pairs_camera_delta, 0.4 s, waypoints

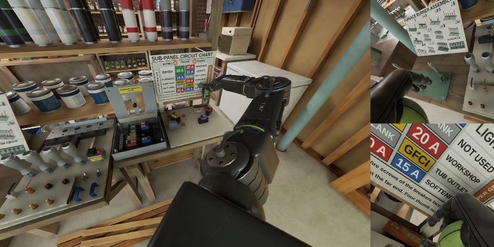R 133 -184 861, -7 59 80, -22 -79 57, 13, tips 15 27 124, 15 66 125, 6 44 75, -10 40 66, -21 39 60. L -551 123 181, 0 77 64, 88 31 -37, 96, tips 15 12 123, 21 -106 124, 4 -106 125, -13 -107 122, -28 -104 102. Base. Head -61 40. Camera 1357, 0 -77 -64

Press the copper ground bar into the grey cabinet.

R: position x=-1 y=+6 z=+9 rotation rx=-0.5 ry=+0.1 rz=-0.1 grip=+1 thumb thumb_x=+0 thumb_y=+0 thumb_z=+0 index index_x=-1 index_y=+0 index_z=+1 middle middle_x=+0 middle_y=+1 middle_z=+0 ring ring_x=+0 ring_y=+0 ring_z=+0 little little_x=+0 little_y=+0 little_z=+0 | L: position x=+0 y=+0 z=+0 | base forward=+0 left=+0 turn_left=+0.0
